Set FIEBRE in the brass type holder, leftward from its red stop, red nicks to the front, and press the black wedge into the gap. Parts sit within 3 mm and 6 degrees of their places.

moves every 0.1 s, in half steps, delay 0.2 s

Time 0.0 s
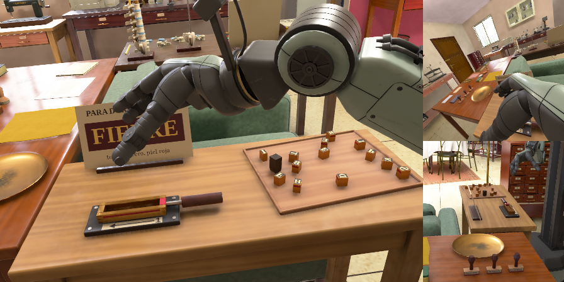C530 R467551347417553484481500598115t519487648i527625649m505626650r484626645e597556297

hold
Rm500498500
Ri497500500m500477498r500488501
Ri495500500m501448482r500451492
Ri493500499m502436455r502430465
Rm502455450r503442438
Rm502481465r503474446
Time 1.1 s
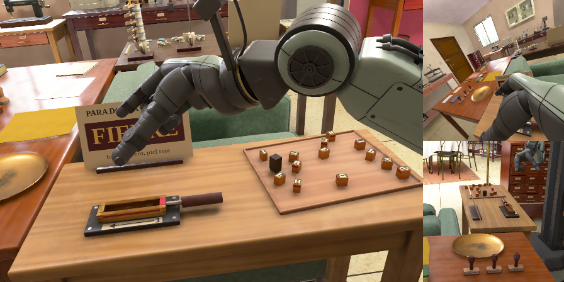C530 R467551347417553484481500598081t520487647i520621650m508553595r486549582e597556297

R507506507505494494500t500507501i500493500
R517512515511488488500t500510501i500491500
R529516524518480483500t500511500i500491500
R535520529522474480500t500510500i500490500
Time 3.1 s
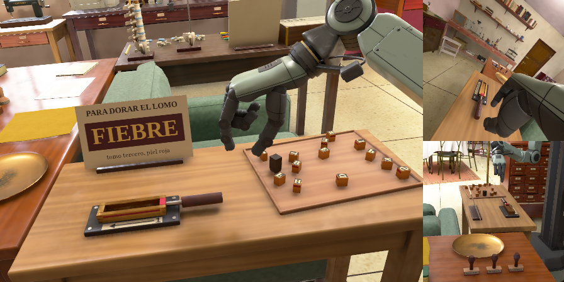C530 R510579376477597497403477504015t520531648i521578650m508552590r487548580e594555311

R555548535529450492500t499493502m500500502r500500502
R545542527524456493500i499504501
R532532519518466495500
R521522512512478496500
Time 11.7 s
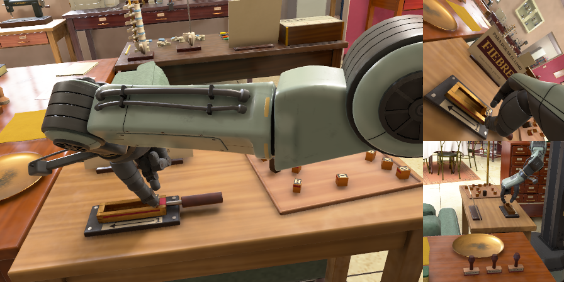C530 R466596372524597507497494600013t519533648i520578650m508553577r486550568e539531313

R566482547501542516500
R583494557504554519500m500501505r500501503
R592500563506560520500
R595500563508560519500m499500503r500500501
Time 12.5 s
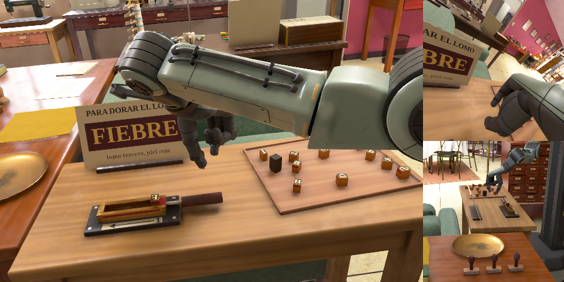C530 R492590390504600503555495583014t519533648i520579650m508552589r487548579e554539321

R587520556520558511500
R578526550517554508500
R558528538513540505500
R537524526511526502500
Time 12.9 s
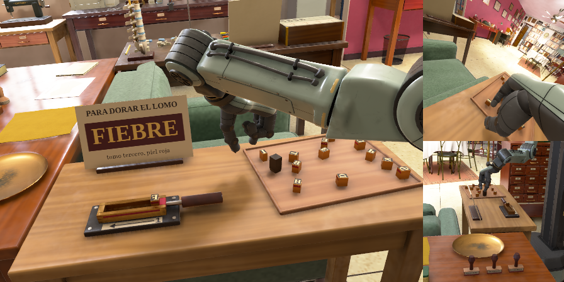C530 R512593404495599516588496548014t519533648i520579650m508552589r487548579e560541327

R519518514504514499500
R505512504502504499500
hold
hold
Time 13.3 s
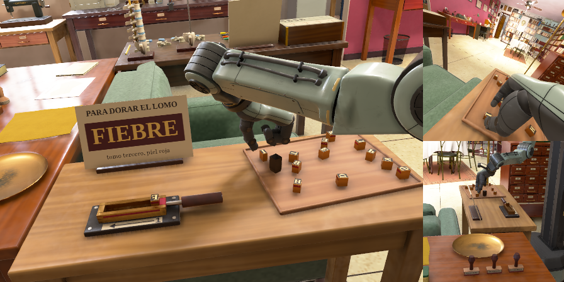C530 R524599412498597526598496522014t519533648i520579650m508552589r487548579e561540331

hold
R501510502t501503500i501496500
R501520502t501504500i501494500
R501522502i501494500
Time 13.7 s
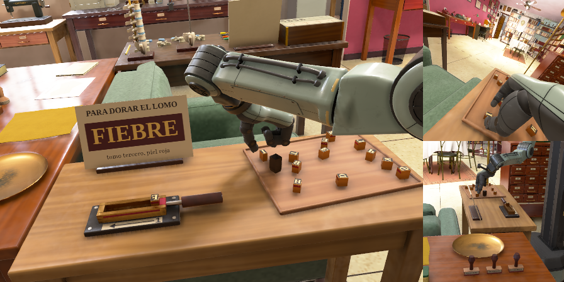C530 R524599412498596526598496522014t519533648i520579650m508552589r487548579e561540331

R500520500t500503500i500494500
R502512499t500503500i500494500
Rt500503500i501494500
R500502500t500503501i501494500
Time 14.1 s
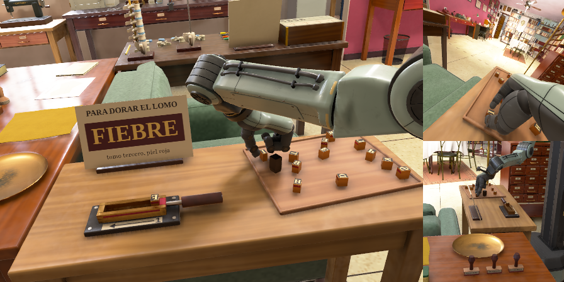C530 R524604412498596526598496522007t520537648i521573650m507552589r487548579e561539331

Rt500503501i501494500
Rt500501500i500497499
Rt500505498i501494498m500500499r500500499
Rt500509497i501491496m501500496r500500497
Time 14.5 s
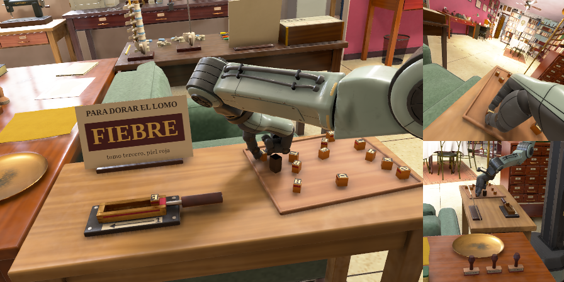C530 R524605412498596526597496522001t520539649i522567651m507552589r487548579e561539331

Rt501513496i501493497r500500496
R500500500i501495497m500500496
Rt502512496m500500496r500500497
R500494500t502512496m500500496r500500497
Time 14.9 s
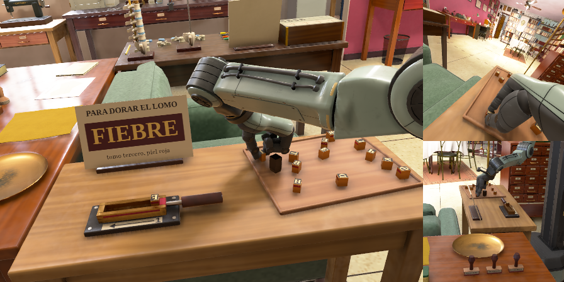C530 R524605412498596526597496522001t519537649i522562650m508552586r487548577e561539331

R500488500t502510497i502491496m500500496r500500497
R500484500500498500500t501508498m500500496r500501497
R503482501500492500500m500500496r500501497
R504484502500476500500
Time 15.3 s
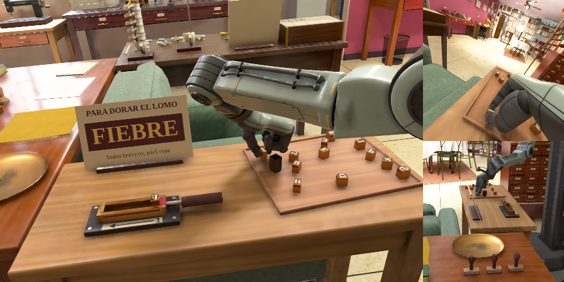C530 R524603412498596526597496522000t520541648i522566650m508552581r487548573e561539331

R507490503500462500500m500501498r500501497
R508494504500448500500
R509498506501438502500
R509500506501432502500m500501499r500502499
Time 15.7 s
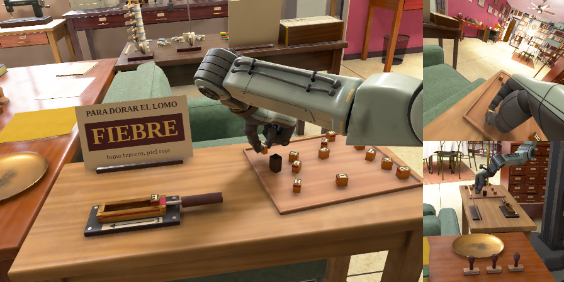C530 R524600413494597525592496538000t520540648i523566650m508553577r487550570e566544326

R509500506501432502500
R508500509503432501500
R508500509503434501500
R507500507501440502500
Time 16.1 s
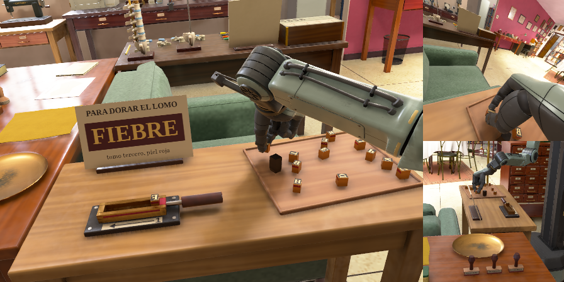C530 R526600414482597518563497578000t520540648i523566650m508554576r486552567e581551317

R505502507499444503500
R503502508501446502500
R505500507501448502500
R505500507499448503500t502509498i501491497
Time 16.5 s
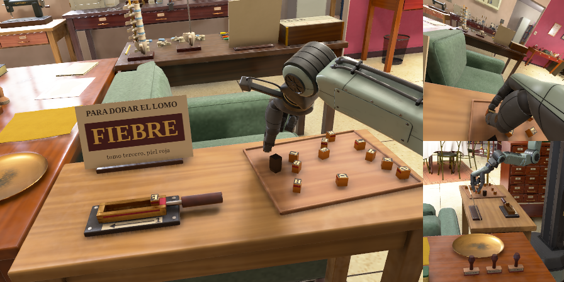C530 R527600415476597508521497598000t520540648i523566650m508554576r486552567e591554311

R503500508499448503500
R503500508500450500500
R503500508500450500500
R502500506500448500500
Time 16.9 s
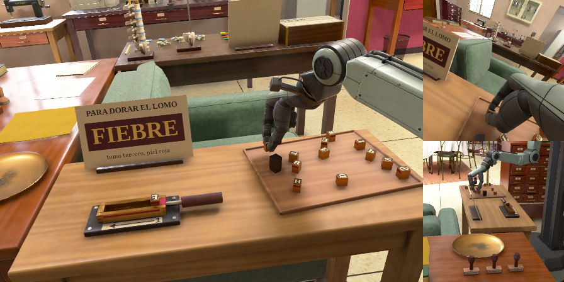C530 R528600416474597500486497599000t520541648i523566650m508554576r486552567e594554313

R503500505500446500500
R503498508501444502500
R503498508498438501500
R503500508498436501500
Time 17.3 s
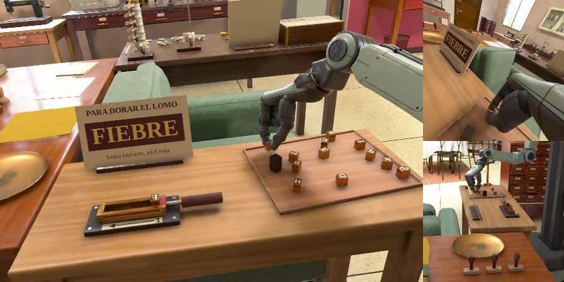C530 R528600417476597490449496586000t520541648i522566650m508554576r486552567e593552321

R501500509500436500500
R502504506500440500500
R501508504499452498500
R501510502499468498500
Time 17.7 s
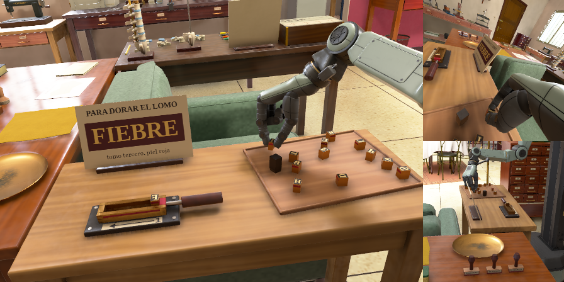C530 R529600418484597480413496549000t520541648i522566650m508554576r486552567e591546337

R500512500500484500500
R502514499
R502510499
R500506500
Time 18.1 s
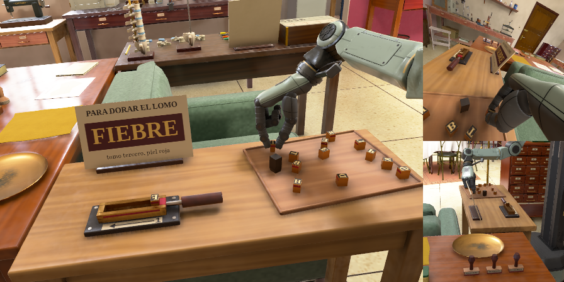C530 R529603419490597476403496524000t520541648i522566650m508554576r486552567e589540347

hold
hold
hold
hold
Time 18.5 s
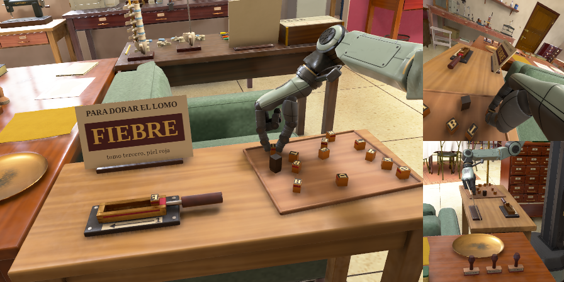C530 R529604418490596476403496524000t520541648i522566650m508554576r486552567e589540348

R500502500t501505499i500495499
Rt500501500i500499500
Rt500499500i500501500
hold
R500498500t500499500
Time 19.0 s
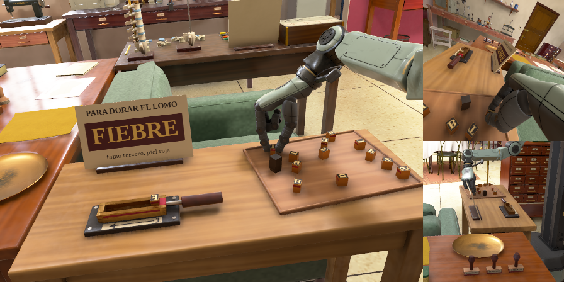C530 R529605418490597476403496524002t520540649i522567651m508554576r486552567e589540348

R500494500t500499500i500501500
R500492500t501495500i500505500
R500488500t500492500i498511499m500498504r500498505
R502484499t500490500i498513499m500499504r500499506
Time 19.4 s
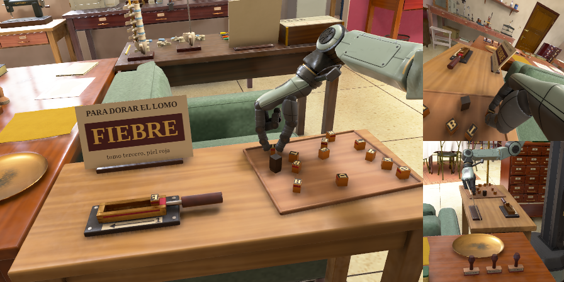C530 R529604419490597476403496524004t520538649i522568651m508554576r486552567e589540348

R502482499497504499500t499492500i498511500m500499509r500499506
R503486501494516502500t500496500m500500505r500499506
R503490501489530502500t500499500r500499505
R504496502485544506500t500501500m500500503r500498505
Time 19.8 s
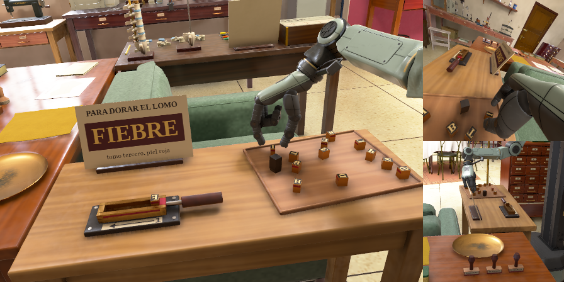C530 R529600419489596475404496527020t519528649i520582650m508552583r487550574e589541347

R506500501481556508500
R507502500481562511500
R506502498483564514500m500500503
R508504497484566516500
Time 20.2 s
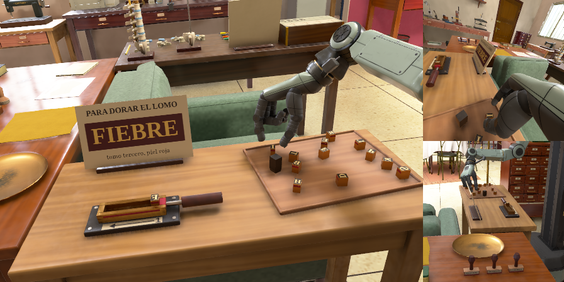C530 R530599419474592470420497560021t519528649i520584650m508552586r487548580e592545340

R507504495487566516500
R505502494491564518500m500500501
R504504492492562520500
R504504492494558519500
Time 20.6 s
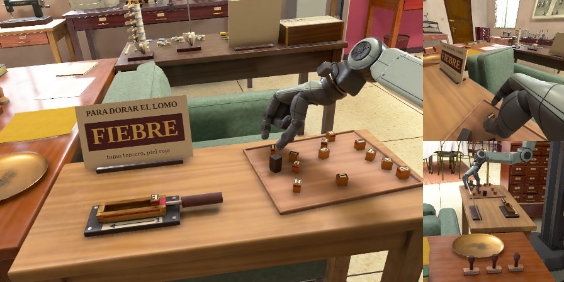C530 R530600419450584479459499591020t519529649i520584650m508552589r487548580e596552324

R504504492497552517500
R502504492499546516500
R500504493500540514500
R501502494501536512500
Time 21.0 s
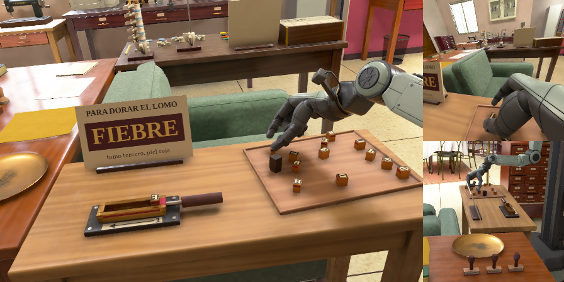C530 R531600418434575500500500600020t519529649i520584650m508552589r487548580e599555308

R499502496501526509500
R499500498502514506500
R499502498499506503500
R500500500
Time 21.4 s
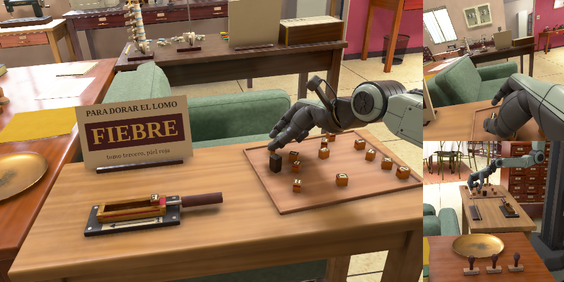C530 R531600417430570516522500598020t519529649i520584650m508552589r487548580e601556300

hold
hold
R501510502t500501500i500498500
R504518502500498500500t500504500i501495500
R504522502t500505500i501494500
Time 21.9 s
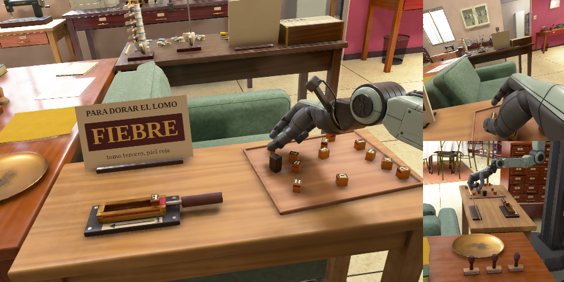C530 R531600417430569517525501597020t519529649i520584650m508552589r487548580e602556299

R503520501i501494500
R500512500t500504500i500494500
R499506498t500504500i500494500
Rt500504500i500494500
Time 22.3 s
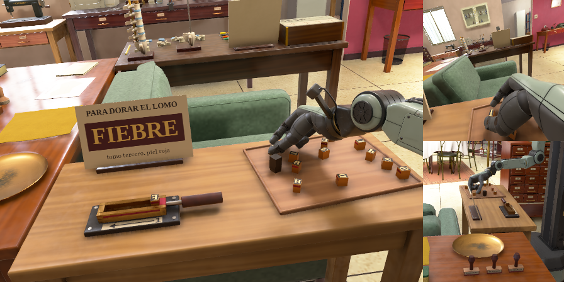C530 R531604418430569517524501597013t520533649i521578650m508552589r487548580e601556300

Rt500504500i501494500
Rt500501499i501498499
Rt500505499i501495498m500500499r500501499
Rt500509498i501492497m500500496r500500496
